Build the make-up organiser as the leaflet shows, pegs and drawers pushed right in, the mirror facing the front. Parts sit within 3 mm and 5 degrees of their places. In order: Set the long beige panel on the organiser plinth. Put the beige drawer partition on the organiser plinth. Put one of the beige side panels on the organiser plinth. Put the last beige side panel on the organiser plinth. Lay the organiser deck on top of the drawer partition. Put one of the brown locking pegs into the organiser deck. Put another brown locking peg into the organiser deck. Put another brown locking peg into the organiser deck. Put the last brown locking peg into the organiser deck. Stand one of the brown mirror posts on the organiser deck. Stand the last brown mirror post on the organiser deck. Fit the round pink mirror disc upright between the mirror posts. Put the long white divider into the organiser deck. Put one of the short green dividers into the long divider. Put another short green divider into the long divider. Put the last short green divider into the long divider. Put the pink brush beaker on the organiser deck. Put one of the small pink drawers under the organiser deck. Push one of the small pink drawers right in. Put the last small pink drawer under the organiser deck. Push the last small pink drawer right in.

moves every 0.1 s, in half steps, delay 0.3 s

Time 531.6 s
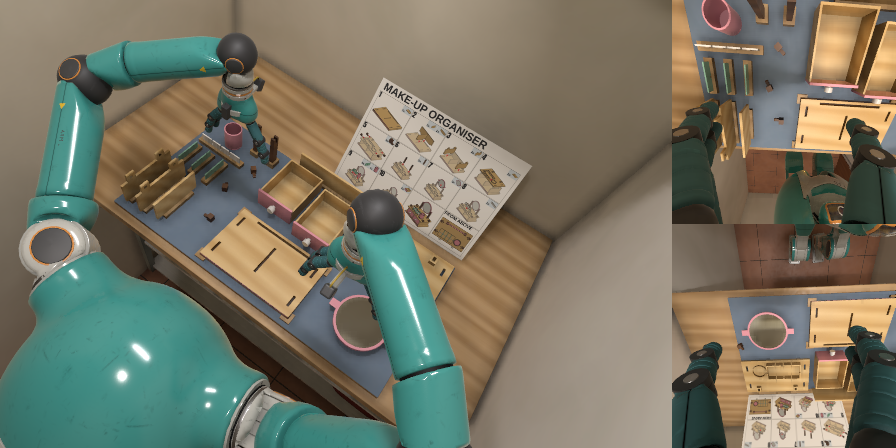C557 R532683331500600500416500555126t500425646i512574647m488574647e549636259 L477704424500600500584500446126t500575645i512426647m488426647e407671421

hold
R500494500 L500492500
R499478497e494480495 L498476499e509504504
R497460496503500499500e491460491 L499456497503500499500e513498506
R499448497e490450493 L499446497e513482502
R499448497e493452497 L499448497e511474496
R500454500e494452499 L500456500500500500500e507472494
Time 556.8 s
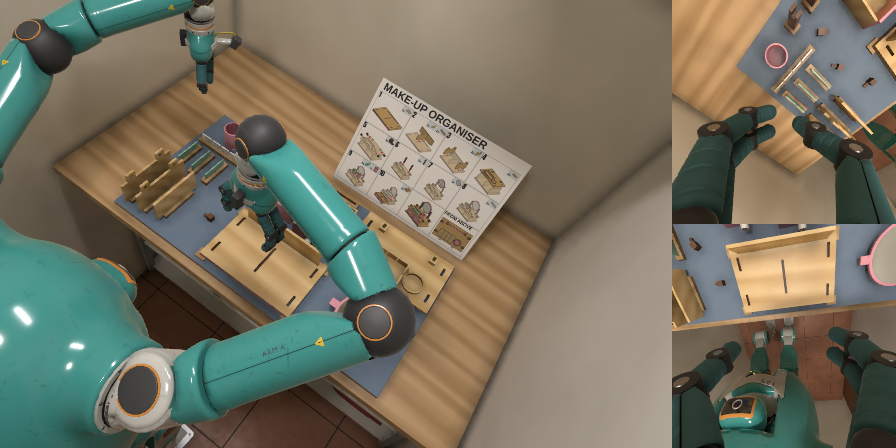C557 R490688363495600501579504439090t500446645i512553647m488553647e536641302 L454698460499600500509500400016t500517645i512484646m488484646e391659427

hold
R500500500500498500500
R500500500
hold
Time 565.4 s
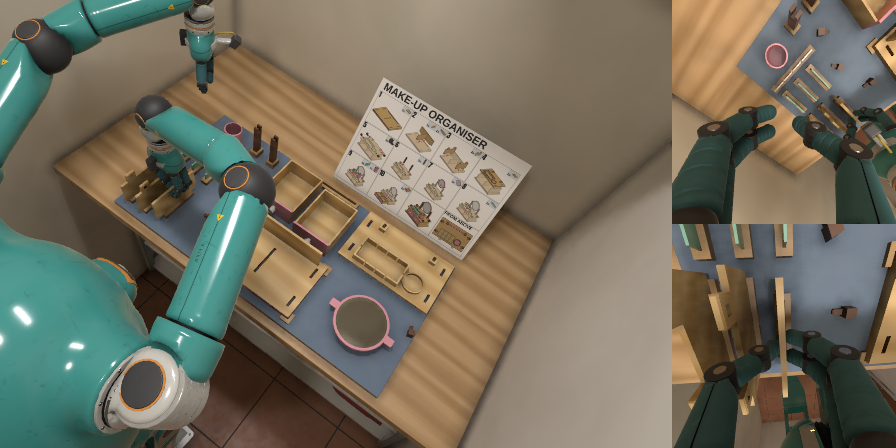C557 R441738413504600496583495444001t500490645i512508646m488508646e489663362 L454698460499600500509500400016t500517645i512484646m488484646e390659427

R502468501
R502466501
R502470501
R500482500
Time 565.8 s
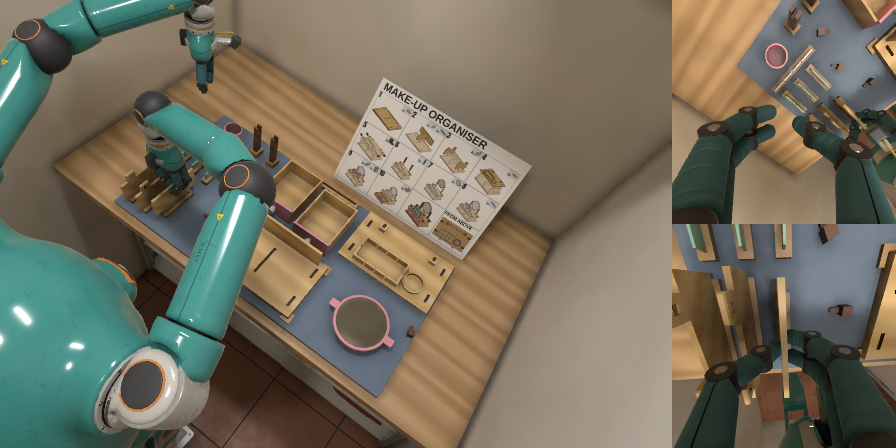C557 R441734413503600496583495444000t500491644i512508646m488508646e489661362 L454698460499600500509500400016t500517645i512484646m488484646e390659427

hold
hold
hold
R522494486
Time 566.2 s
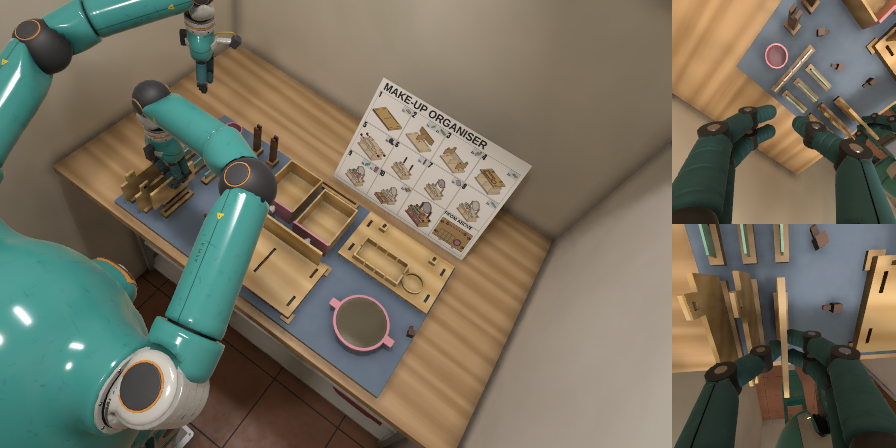C557 R441728413503600496583495444000t500491644i512508646m488508646e489658361 L454698460499600500509500400016t500517645i512484646m488484646e390659427

R545488470
R570482455498500499500e568470464
R584480444
R590476441
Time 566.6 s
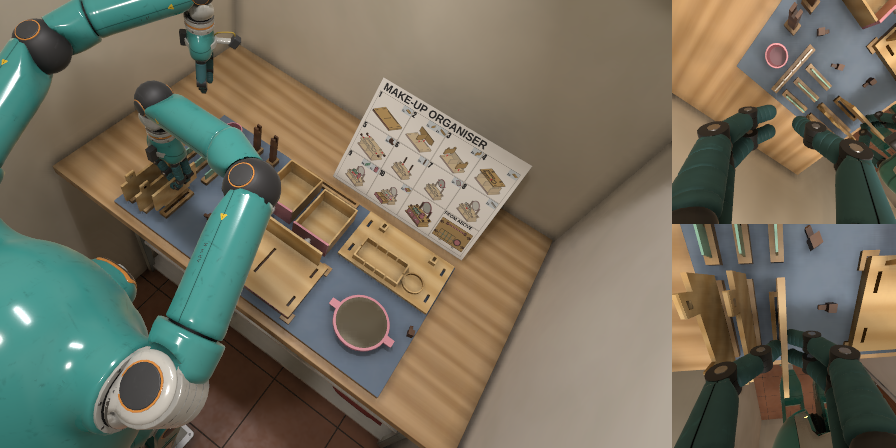C557 R444727411504600496583495444000t500491644i512508646m488508646e491657360 L454698460499600500509500400016t500517645i512484646m488484646e390659427

R591476439
R591476439498500499500
R591476439e570480427
R591476439e564480422
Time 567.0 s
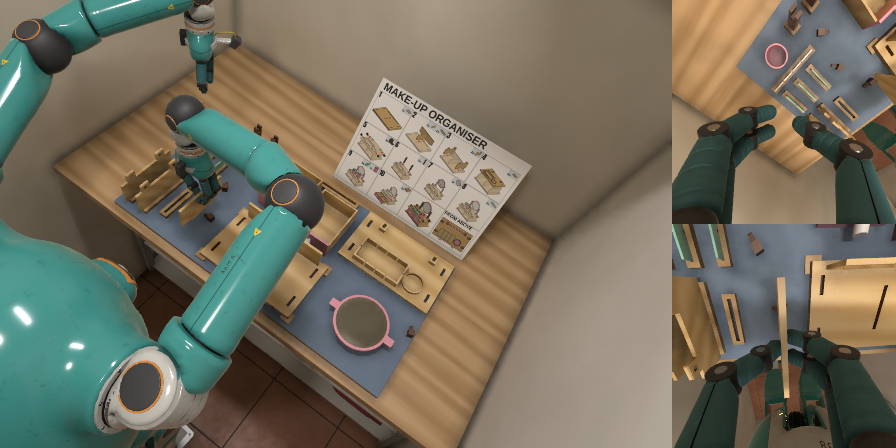C557 R462723399504600496583495445000t500491644i512508646m488508646e508651350 L454698460499600500509500400016t500517645i512484646m488484646e390659427

R591476439499500497500
R590482441
R584498444
R559536459
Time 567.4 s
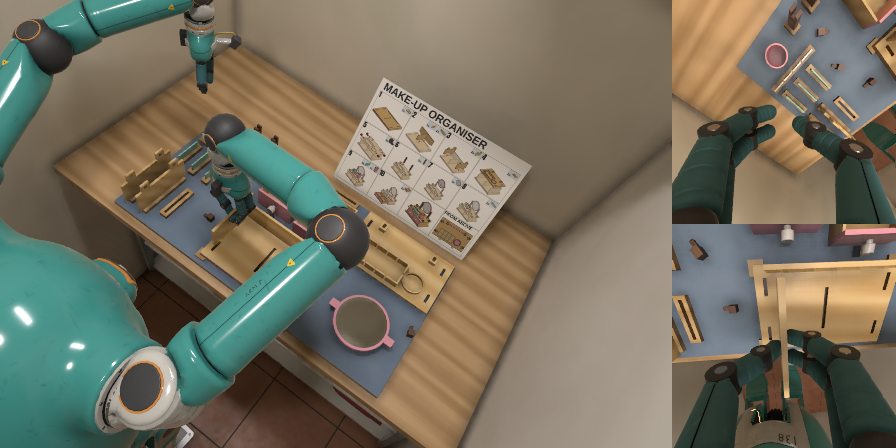C557 R482718386504600496583494445000t500491644i512508646m488508646e524647334 L454698460499600500509500400016t500517645i512484646m488484646e390660427

R532570480496500498500
R512576493e510528507
R501558498e504520511
R497530501e501510507
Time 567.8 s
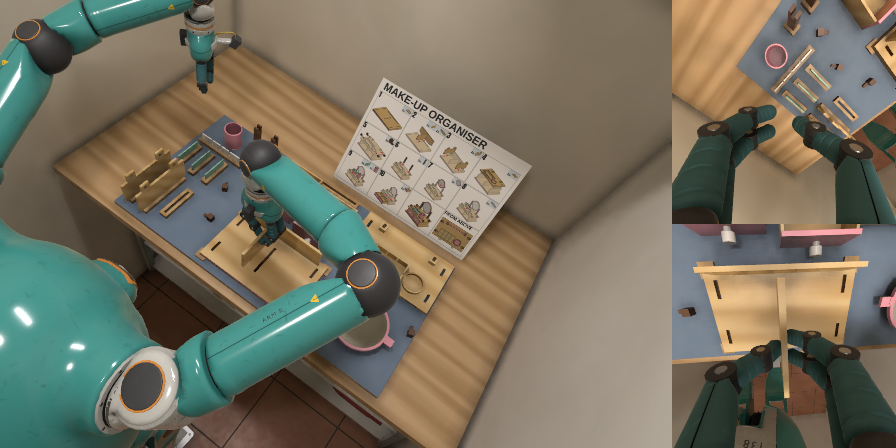C557 R497722375505600496583493445000t500491644i512508646m488508646e535649318 L454698460499600500509500400016t500517645i512484646m488484646e390659427

R498512499e501504503
hold
hold
R504506506t500526484i500477487m500477487
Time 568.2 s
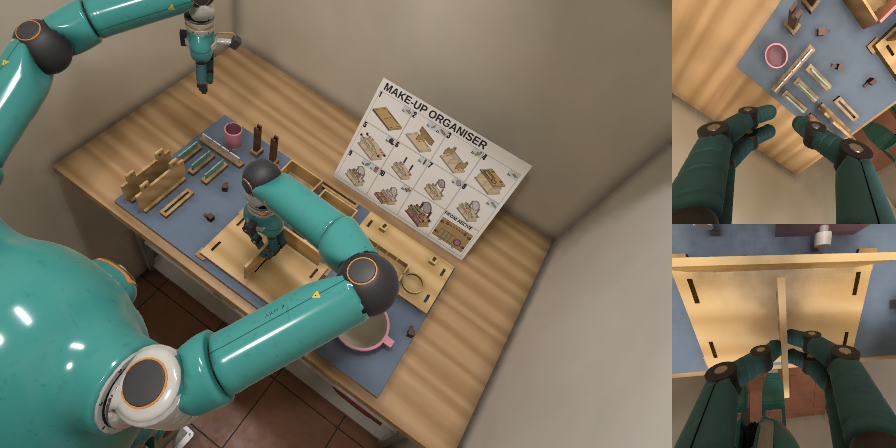C557 R498732375506600495583492445000t500491644i512508646m488508646e536654320 L454699460499600500509500400016t500517645i512484646m488484646e391660427

R508508511
R508510511502500501500
R504510506
R501510503
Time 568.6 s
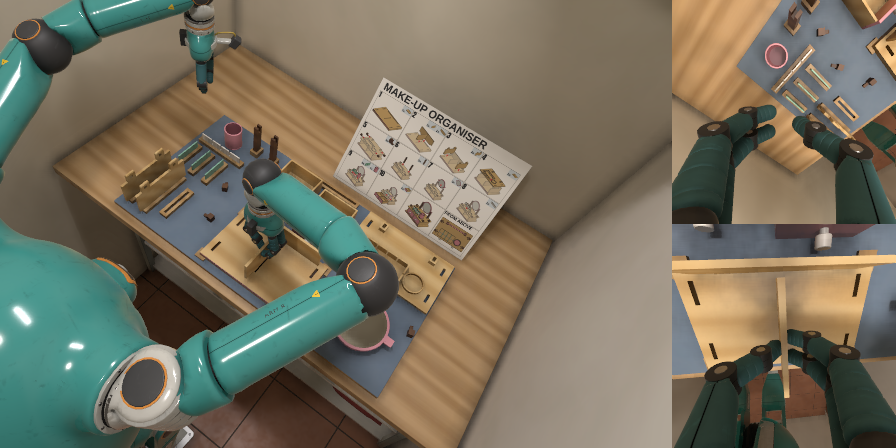C557 R498733376506600495583492445000t500491644i512508646m488508646e536654320 L454698460499600500509500400016t500517645i512484646m488484646e390659427

R500508500
R500506500
R500502500
hold
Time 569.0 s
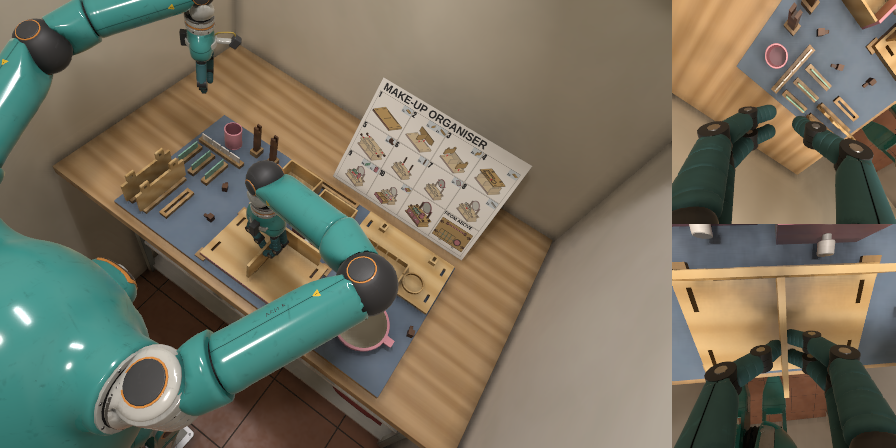C557 R499735377506600496583493445000t500491644i512508646m488508646e536655321 L454698460499600500509500400016t500517645i512484646m488484646e390659427

hold
R500504500
R500510500t500521489i500482491m500482491
R500510500t500507497i500494498m500494498
Rt500499500i500501500m500501500
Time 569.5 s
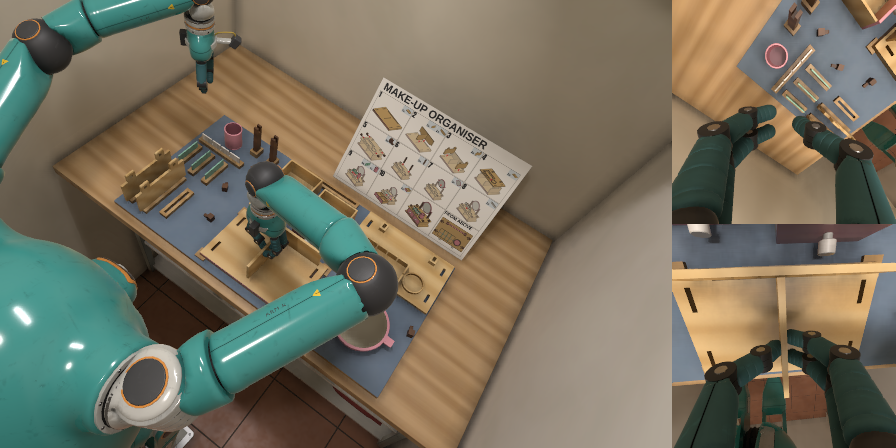C557 R499735377505600496583493445000t500491644i512508646m488508646e536656321 L454698460499600500509500400016t500517645i512484646m488484646e390659427

Rt500498500i500502500m500502500
Rt500497500i500503500m500503500
Rt500496500i500504500m500504500
Rt500494500i500505500m500506500
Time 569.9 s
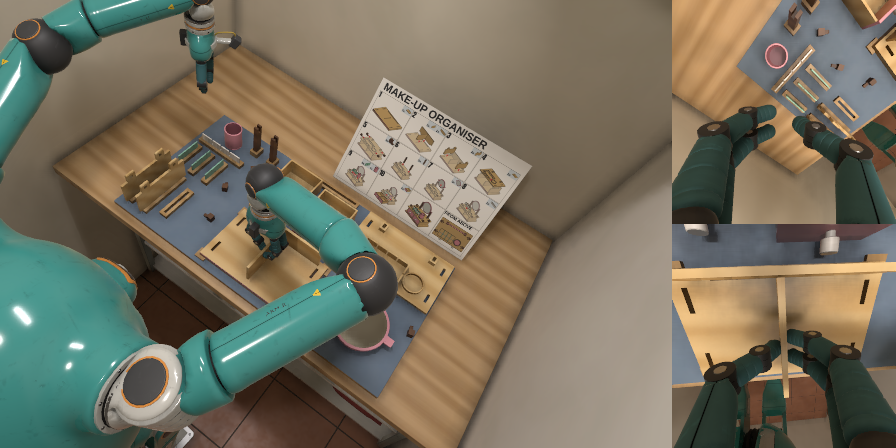C557 R499737377505600496583493445002t500490645i512509647m488509647e536656321 L454698460499600500509500400016t500517645i512484646m488484646e390659427

Rt500496500
Ri500503500m500503500
hold
R500496500
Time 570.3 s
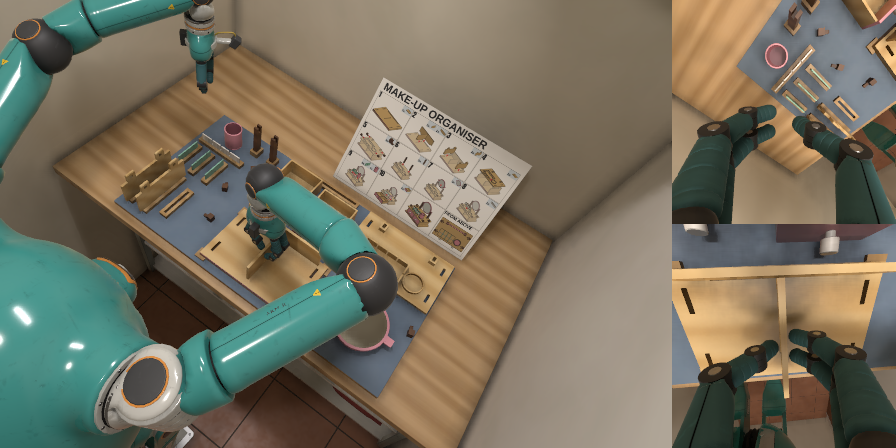C557 R499737377505600496583493445012t500485645i512514646m488514646e536657321 L454698460499600500509500400016t500517645i512484646m488484646e390659427

R497476501t500499501
R493454506
R471442519
R447446533t500499500i500501500m500501500
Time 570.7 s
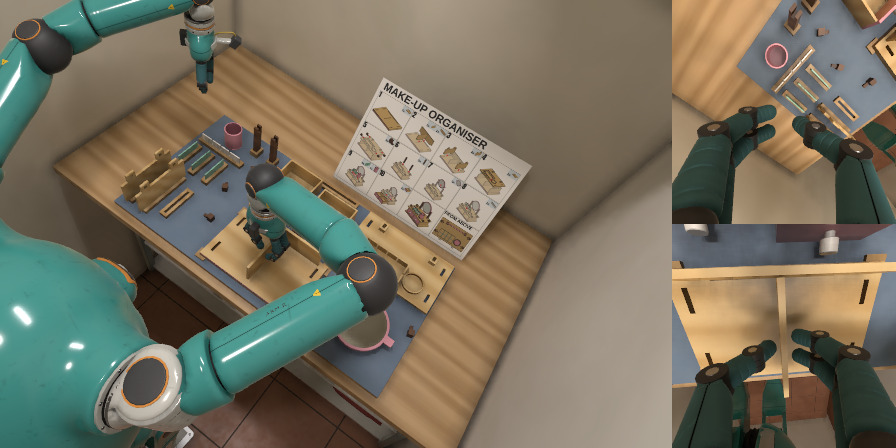C557 R499736377505600496583493445015t500484645i512516646m488516646e536656321 L454698460499600500509500400016t500517645i512484646m488484646e390659427

R427468547e452482564
R414492555e442490576
R410504555e437498577
R410506555502500501500e435502571
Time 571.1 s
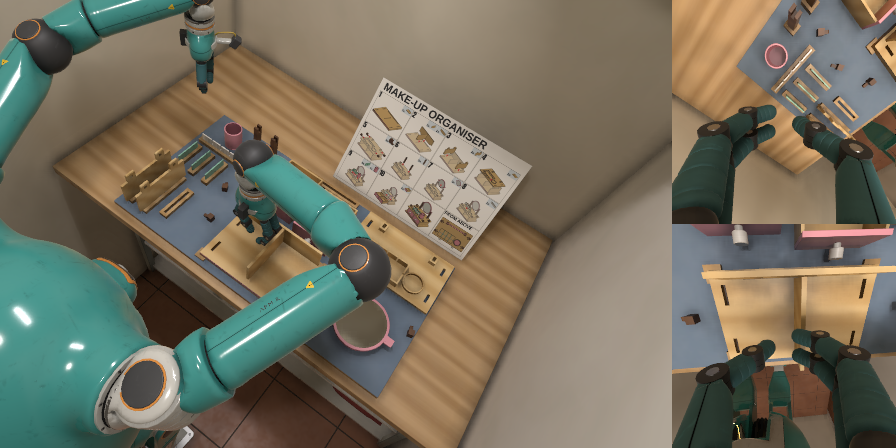C557 R491725382505600496583493445016t500482646i512516647m488516646e533652325 L454698460499600500509500400016t500517645i512484646m488484646e390659427

R412508556
R411504557
R412504556501500503500
R410506555
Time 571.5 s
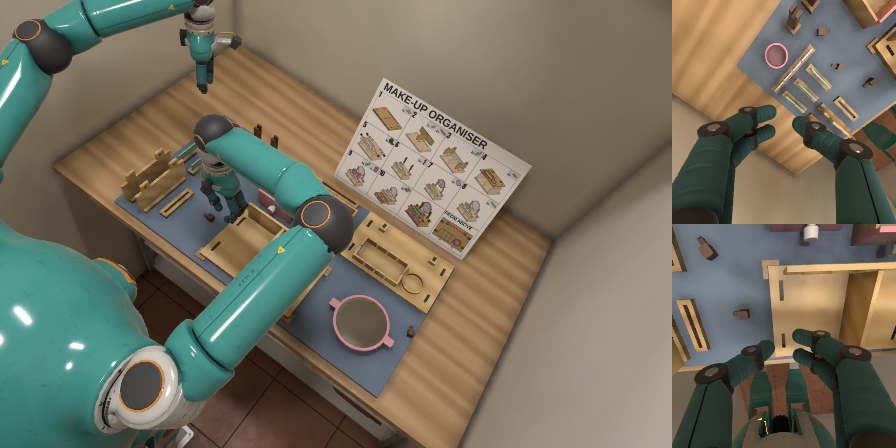C557 R472725394505600496583493445017t500482646i512517647m488517647e519651341 L454698460499600500509500400016t500517645i512484646m488484646e391659427

R410506555
R412506556
R413504554504500502500
R419506550
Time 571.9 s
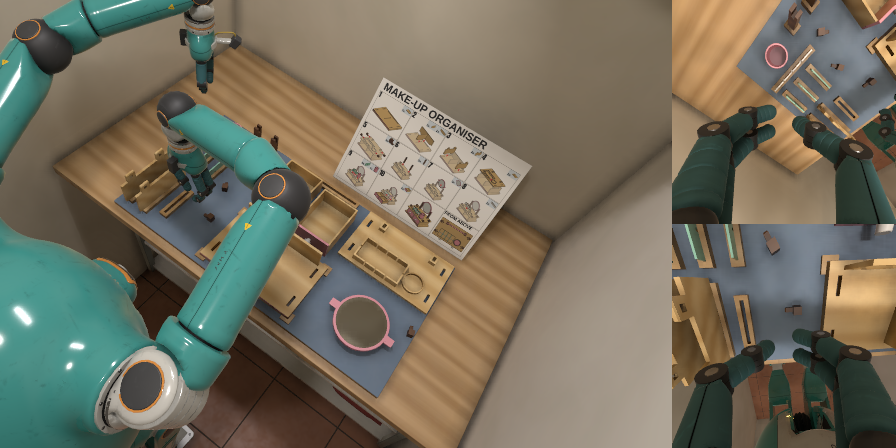C557 R452726406504600495583494445017t500482646i512517647m488517647e503655354 L454698460499600500509500400016t500517645i512484646m488484646e391659427

R443516537
R468524520
R487516509
hold
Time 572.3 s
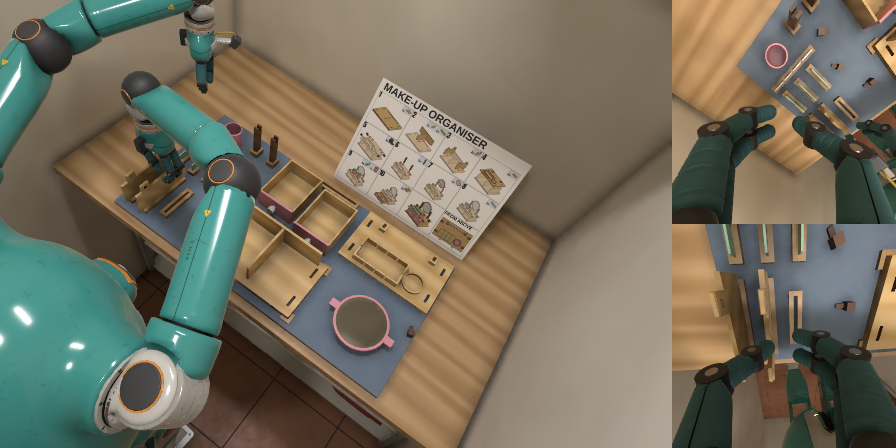C557 R434728417504600496583495445017t500482646i512517647m488517647e482660363 L454698460499600500509500400016t500517645i512484646m488484646e391659427

R500500500
hold
R502504501
R502516501
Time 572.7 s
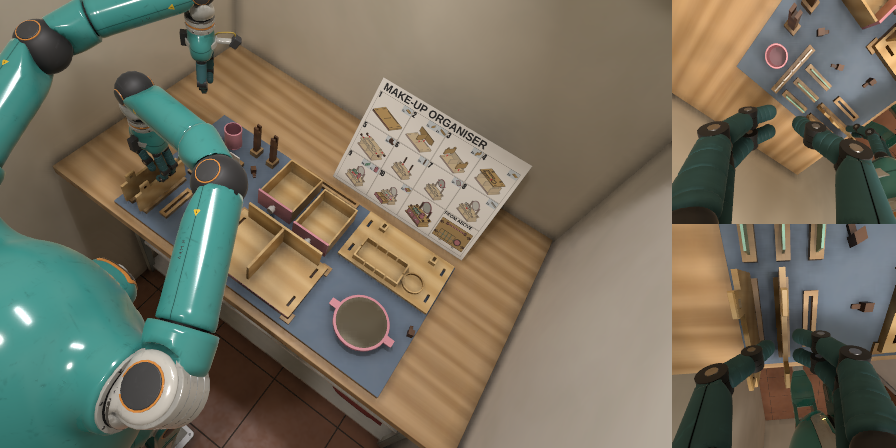C557 R432730419503600496583495445017t500482646i512517647m488517647e477663365 L454698460499600500509500400016t500517645i512484646m488484646e391659427

R500528500
R500532500
R500530500
R500518500
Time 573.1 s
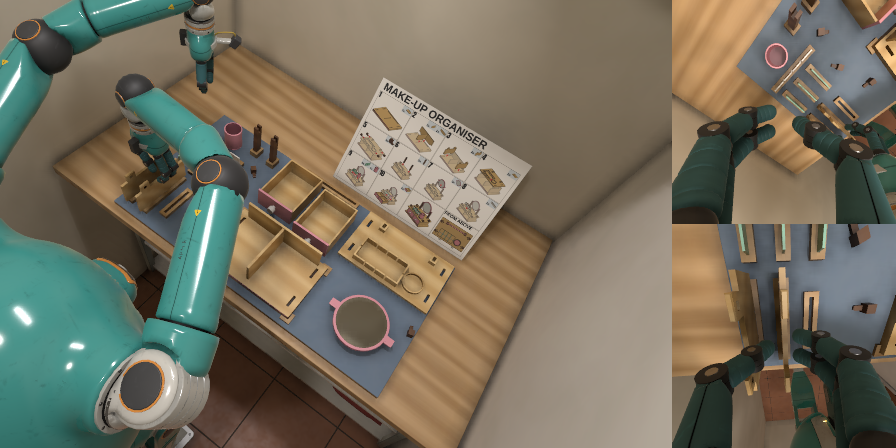C557 R432733419503600497583495444017t500482646i512517647m488517647e477663365 L454698460499600500509500400016t500517645i512484646m488484646e390659427

hold
hold
Rt500504500i500496500m500496500
Rt500505500i500495500m500495500
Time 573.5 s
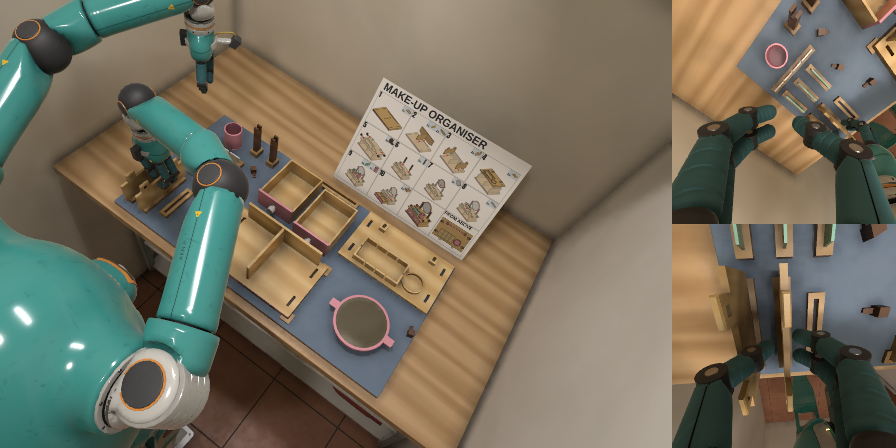C557 R432738419503600497583495444017t500482646i512517647m488517647e477667365 L454698460499600500509500400016t500517645i512484646m488484646e390659427

Rt500505500
Rt500505500i500495500m500495500
Rt500505500i500495500m500495500
Rt500505500i500495500m500495500
Rt500503500i500495500m500495500
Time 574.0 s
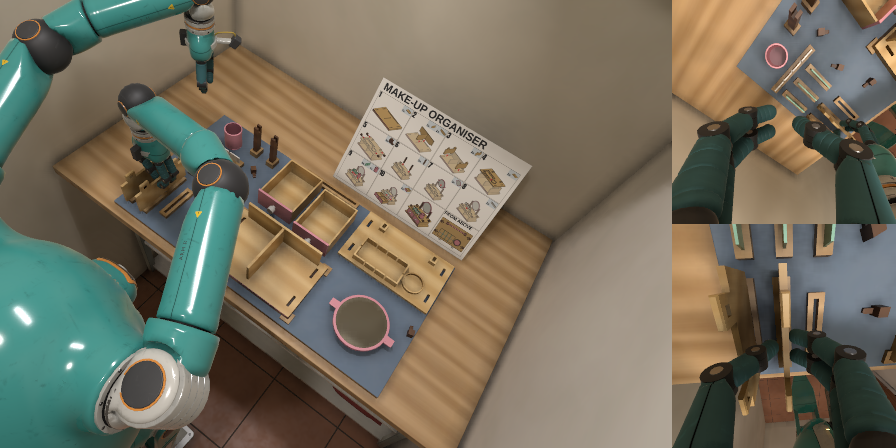C557 R432738419503600497583495444008t500486646i512512647m488512647e477667365 L454698460499600500509500400016t500517645i512484646m488484646e390659427

Rt500506497i500495498m500496498
Rt500518490i500487493m500487493
Rt500528482i500479488m500479488
R500498500t500529481i500477487m500477487
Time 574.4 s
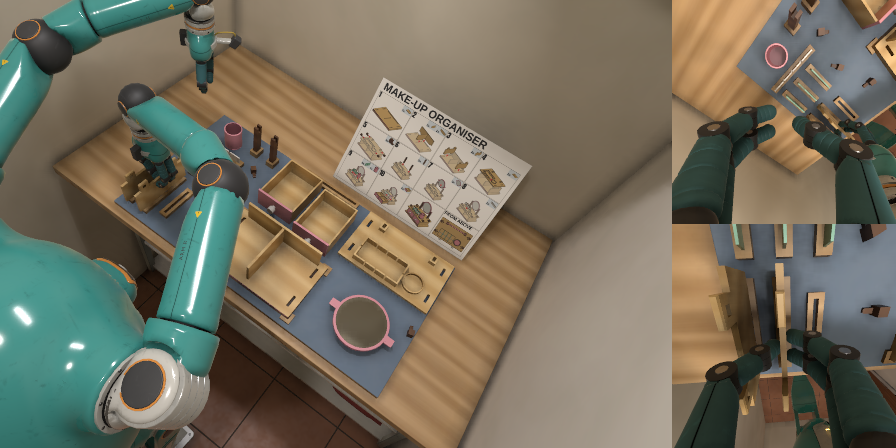C557 R432738419503600497583495444003t500489646i512509647m488509647e477667365 L454698460499600500509500400016t500517645i512484646m488484646e390659427

R500490500
R500480500e500482496
R500474500t500528483
R500472500
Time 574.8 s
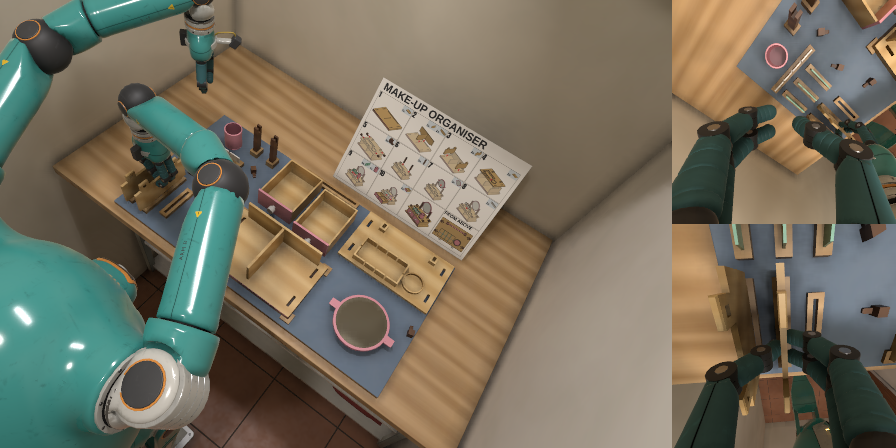C557 R432737419504600497583495444000t500491644i512508646m488508646e477667365 L454698460499600500509500400016t500517645i512484646m488484646e390659427

R500482500500502500500
hold
hold
hold
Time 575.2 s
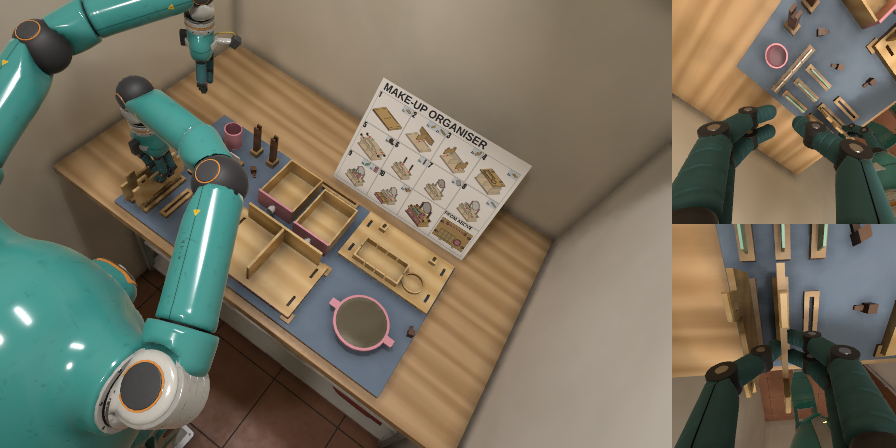C557 R432732419503600497583495444000t500492644i512508646m488508646e477663365 L454698460499600500509500400016t500517645i512484646m488484646e390659427

R519498489
R541496475
R564496464
R574494455
R581492450
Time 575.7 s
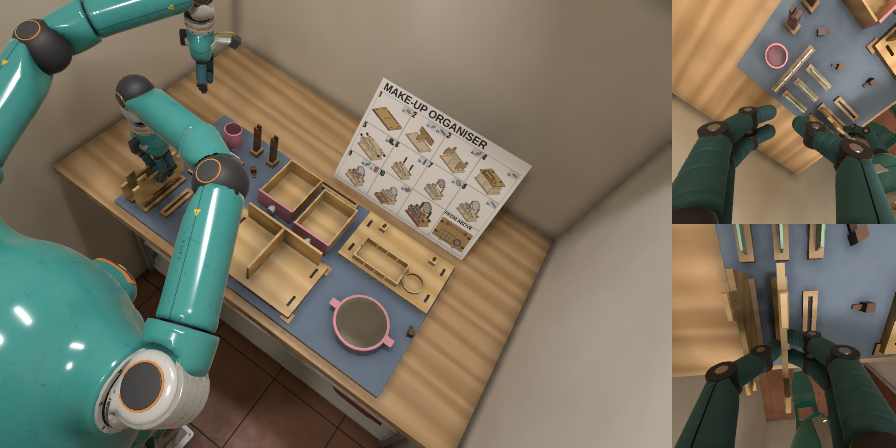C557 R433732418504600497583495444000t500492644i512508646m488508646e479662364 L454698460499600500509500400016t500517645i512484646m488484646e390659427

R584492449500498500500
R586494450
R583494451498500499500e571482452
R582492453e567482447
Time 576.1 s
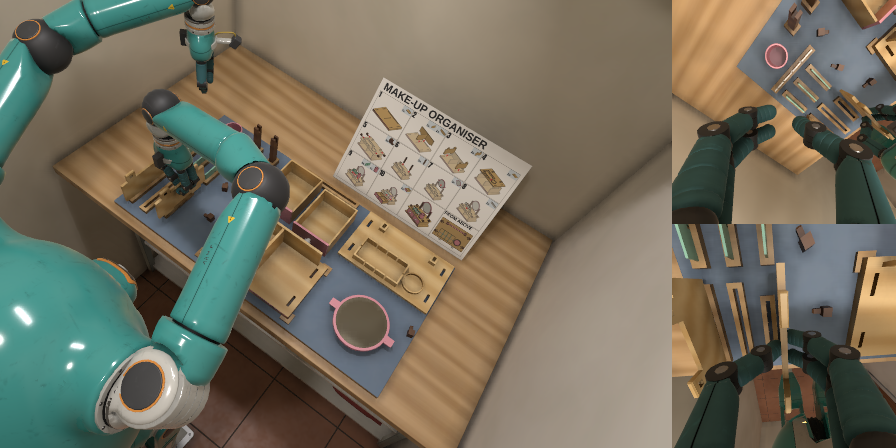C557 R448730409503600497583496444000t500492644i512508646m488508646e497657358 L454698460499600500509500400016t500517645i512484646m488484646e390659427

R574494455e560486449
R552510469
R527520484
R509516495
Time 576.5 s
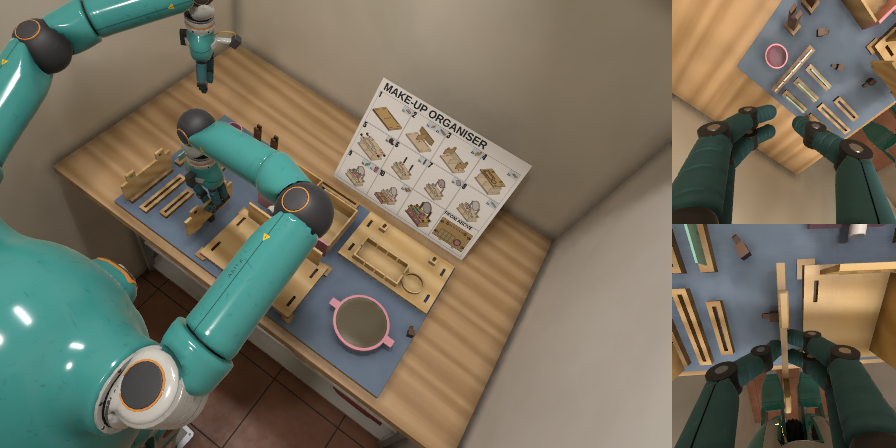C557 R466729399504600498583496444000t500492644i512508646m488508646e514653347 L454698460499600500509500400016t500517645i512484646m488484646e390659427

hold
hold
hold
R504506495499498497500
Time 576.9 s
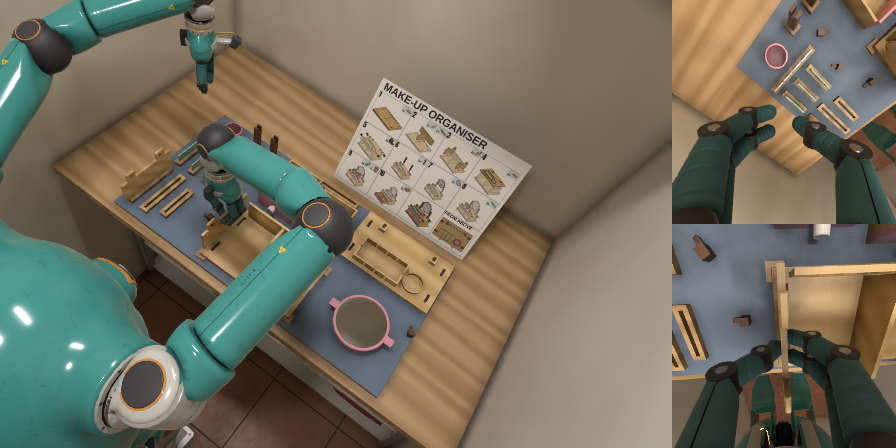C557 R474732394504600497583495444000t500492644i512508646m488508646e520654342 L454698460499600500509500400016t500517645i512484646m488484646e390659427

R510510494
R509512495
R506512496
R504512497
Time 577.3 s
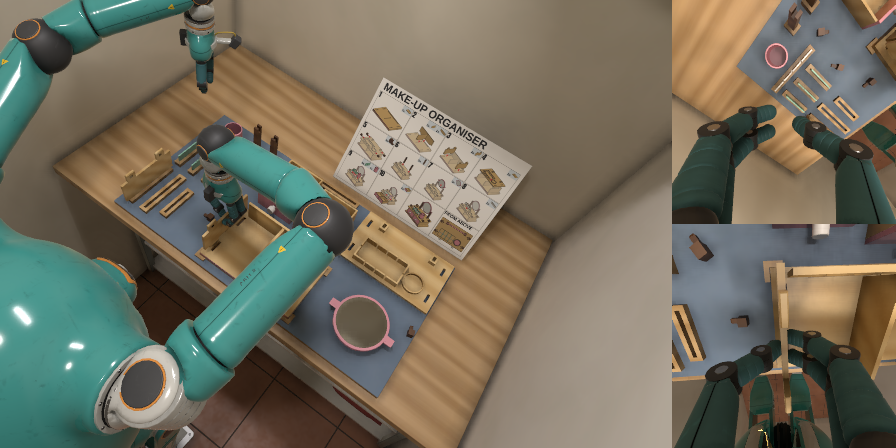C557 R474733393505600497583494445000t500492644i512508646m488508646e520654342 L454698460499600500509500400016t500517645i512484646m488484646e390659427

R500508500
R500508500
hold
hold
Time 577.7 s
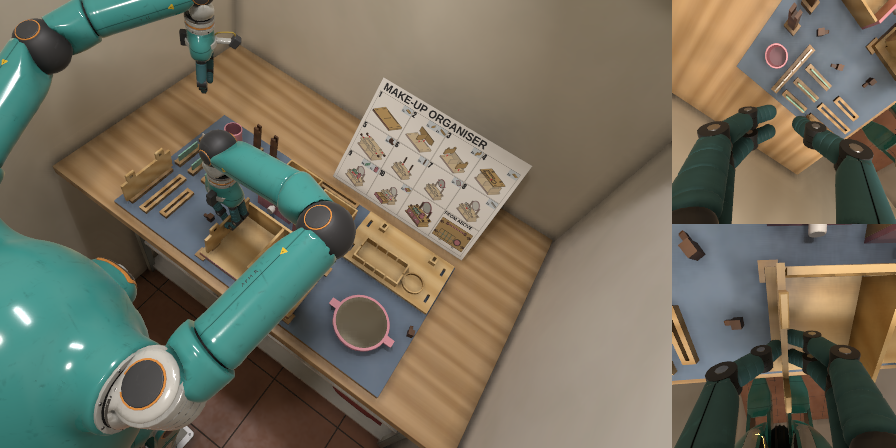C557 R475735393505600497583494445000t500492644i512508646m488508646e521655342 L454698460499600500509500400016t500517645i512484646m488484646e390659427

R502500501
R502494501
R500494500
R500494500
hold
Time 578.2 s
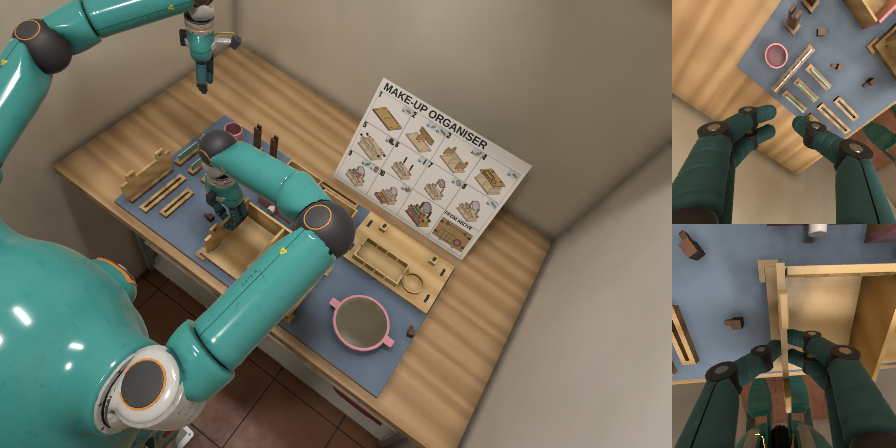C557 R476734393505600497583494445000t500492644i512508646m488508646e520655342 L454698460499600500509500400016t500517645i512484646m488484646e390659427

hold
R500502500500502500500
R500504500t500527483i500477487
hold
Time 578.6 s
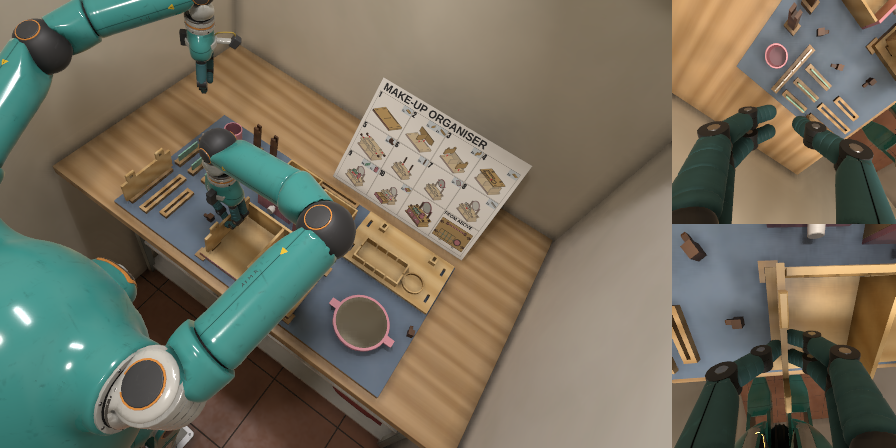C557 R476734393505600497583494445000t500492644i512508646m488508646e521655342 L454698460499600500509500400016t500517645i512484646m488484646e390659427

R498502499
R499502497
hold
R503502499
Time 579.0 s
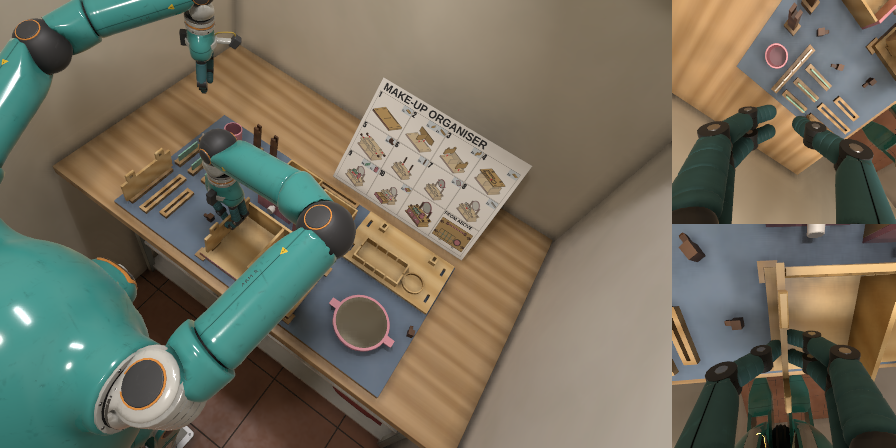C557 R476734393505600497583494444000t500492644i512508646m488508646e521655342 L454698460499600500509500400016t500517645i512484646m488484646e390659427

R503502499
R502502501
R501502503
R499502502
